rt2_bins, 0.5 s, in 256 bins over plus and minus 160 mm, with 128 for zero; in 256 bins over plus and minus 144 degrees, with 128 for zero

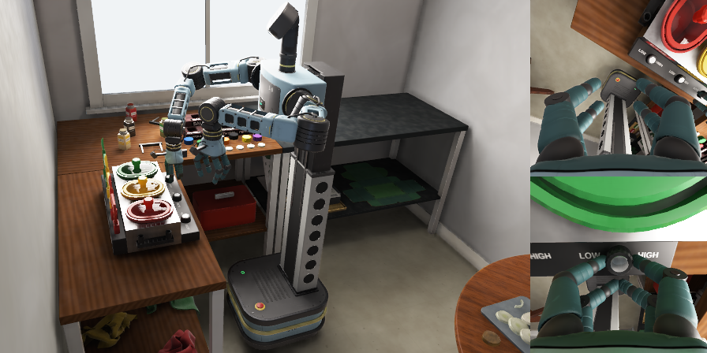R 465 -105 58, 2 -2 -100, 0 -100 2, 26, tips 18 -20 129, 19 22 130, -19 5 126, -19 -5 126. L 416 284 278, 1 -1 -100, 50 -87 1, 45, tips 18 31 131, 19 -31 131, -19 -30 131, -19 30 131. Base. Camera 775 1530 1013, -35 -80 -49, -93 37 6

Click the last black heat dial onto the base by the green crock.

0 129 128 137 128 128 128 229 128 129 127 128 125 125 128 126 126 128 130 126 129 128 128 128 128 128 151 128 128 128 128 128 128 128 128 128 128 128 128 128 128 128
